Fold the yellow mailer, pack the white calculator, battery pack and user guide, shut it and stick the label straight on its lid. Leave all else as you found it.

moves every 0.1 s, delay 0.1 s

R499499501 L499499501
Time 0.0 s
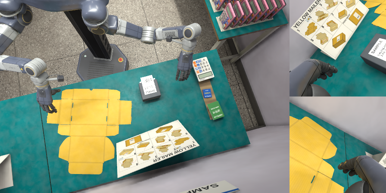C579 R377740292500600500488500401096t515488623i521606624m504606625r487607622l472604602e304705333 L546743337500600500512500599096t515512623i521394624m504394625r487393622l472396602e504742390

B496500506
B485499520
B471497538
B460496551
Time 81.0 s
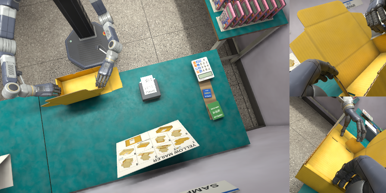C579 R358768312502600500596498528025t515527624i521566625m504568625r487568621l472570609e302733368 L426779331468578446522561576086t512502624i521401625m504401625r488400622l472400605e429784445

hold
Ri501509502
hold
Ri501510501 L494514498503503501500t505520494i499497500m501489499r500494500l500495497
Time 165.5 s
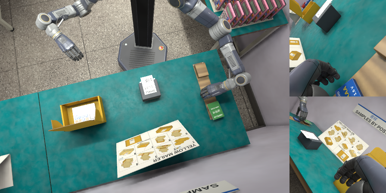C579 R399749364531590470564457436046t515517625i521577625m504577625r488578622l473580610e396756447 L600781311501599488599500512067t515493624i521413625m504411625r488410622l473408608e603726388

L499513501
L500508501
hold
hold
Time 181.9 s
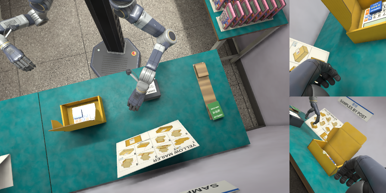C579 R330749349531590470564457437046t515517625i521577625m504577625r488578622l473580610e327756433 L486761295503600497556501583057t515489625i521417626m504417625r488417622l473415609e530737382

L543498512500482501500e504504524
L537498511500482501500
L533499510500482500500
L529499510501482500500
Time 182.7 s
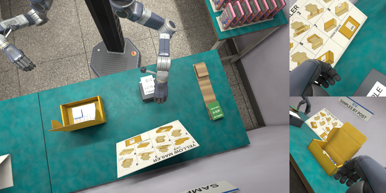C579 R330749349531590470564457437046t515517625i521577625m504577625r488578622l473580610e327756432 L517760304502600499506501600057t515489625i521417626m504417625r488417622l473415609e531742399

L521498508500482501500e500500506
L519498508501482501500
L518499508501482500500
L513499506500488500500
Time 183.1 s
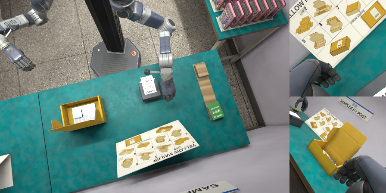C579 R330749349531590470564457437046t515517625i521577625m504577625r488578622l473580610e327756432 L527760307500600500478500598057t515489625i521417626m504417625r488417622l473415609e531743402

hold
hold
hold
L500500501500500500500
hold
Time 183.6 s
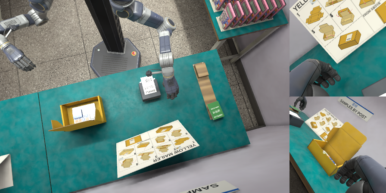C579 R330749349531590470564457437046t515517625i521577625m504577625r488578622l473580610e327756432 L530760308500600500468500595057t515489625i521417626m504417625r488417622l473415609e530743403

L500499501 B498505500
B495514500
B491526500
B488537500
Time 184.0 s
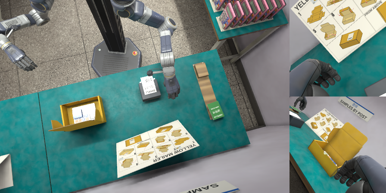C579 R333749350531590470564457436046t515517625i521577625m504577625r488578622l473580610e329756433 L533759309501600500468500595057t515489625i521417626m504417625r488417622l473415609e533743403

B484546500
B482553500
B480557500
B479560500
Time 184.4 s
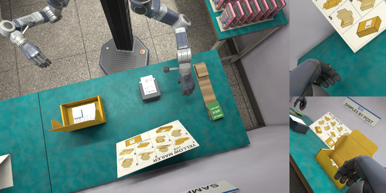C579 R356749355531590470564457437046t515517625i521577625m504577625r488578622l473580610e349756437 L556759314500600500468500595057t515489625i521417626m504417625r488417622l473415609e553743408

B479560500
B481558500
B482553500
B484546500
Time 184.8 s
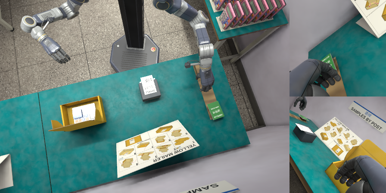C579 R383748361531590470564457437046t515517625i521577625m504577625r488578622l473580610e376756443 L583760320500600500468500595057t515489625i521417626m504417625r488417622l473415609e580743414

B487537500
B491527500
B494516500
L497499500
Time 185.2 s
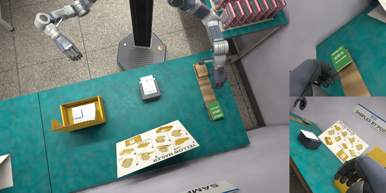C579 R399748364530590470564457437046t515517625i521577625m504577625r488578622l473580610e394756447 L599760323500600500468500595057t515489625i521417626m504417625r488417622l473415609e598743417

hold
hold
hold
hold
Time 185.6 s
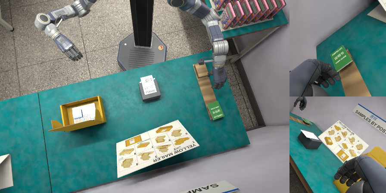C579 R398749364531590470564457436046t515517625i521577625m504577625r488578622l473580610e395756448 L598759323500600500468500595057t515489625i521417626m504417625r488417622l473415609e599743418

hold
hold
hold
L502499491t500502500i500498500m500498500r500498500l500498500
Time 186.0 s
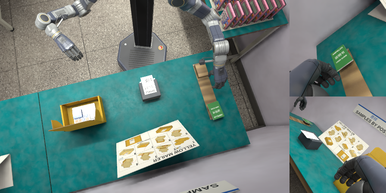C579 R399749364531590470564457437046t515517625i521577625m504577625r488578622l473580610e395756448 L599760323500600500468500595057t515489625i521417626m504417625r488417622l473415609e599743418

L504499480t500510500i500490500m500489500r500490500l500491498
L505500476t500518500i500482500m500481500r500482500l499486495
L506500477t500523497i500480498m500477499r500477498l500484493
L505500477t500523493i500478493m500481496r500481496l500483491
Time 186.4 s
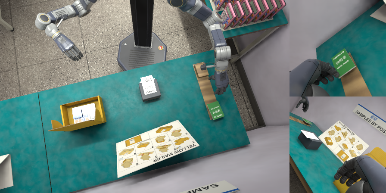C579 R399749364531590470564457436046t515517625i521577625m504577625r488578622l473580610e395756448 L600760315500600500468500595085t515503625i521403626m504403625r487403622l472404606e600741412

L505499477t500516493i500485493m500485494r500487495
L505500477r500492496l499492494e503489481
L505500478t500503498l499496497
L505501478t501501499
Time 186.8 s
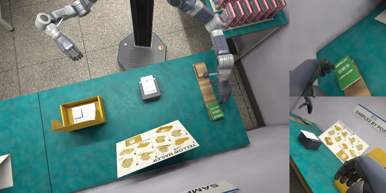C579 R399749364531590470564457437046t515517625i521577625m504577625r488578622l473580610e395756448 L603760304500600500468500595096t515522618i521385619m503385620r487385617l472389597e601737403

L505501477t501500500
L505502477500499500500
L505502477
L505503478t499500500
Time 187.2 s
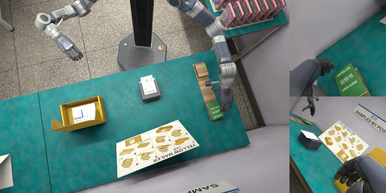C579 R399749364531590470564457437046t515517625i521577625m504577625r488578622l473580610e395756448 L605761294500600501467499594096t516522618i521385618m503384619r487384616l472387596e601733395

L505503478
L505506479
L505509480e495492484
L503515487
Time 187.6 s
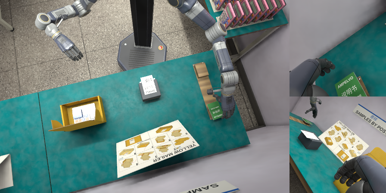C579 R399749364531590470564457437046t515517625i521577625m504577625r488578622l473580610e395756448 L607764284499600501467499594096t515522618i521385618m503384619r487384616l472387596e599729386

L501520495
L500523499
L500523501
L500519501
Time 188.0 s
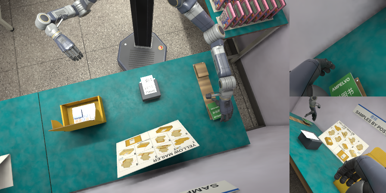C579 R399749364531590470564457437046t515517625i521577625m504577625r488578622l473580610e395756448 L608773281500600500467499594096t515522618i521385618m503384619r487384616l472387596e596731383

L500516501
L500514501
L500513501
L500508501
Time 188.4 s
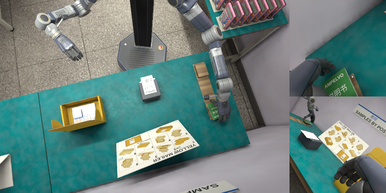C579 R399749364531590470564457437046t515517625i521577625m504577625r488578622l473580610e395756448 L608781281500600500467500594096t515522618i521385618m503384619r487384616l472387596e594734384

hold
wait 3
L499498501
L499497502
hold
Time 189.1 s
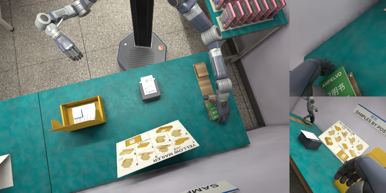C579 R399749364531590470564457437046t515517625i521577625m504577625r488578622l473580610e395756448 L608781281500600500467500594096t515522618i521385618m503384619r487384616l472387596e594735384

hold
hold
Lt500492504i500509505m501508505r500508505l500508506
Lt500488506i500512507m501511506r500512505l500510507
Lt500487506i500512506m500512505r500512504l500510506
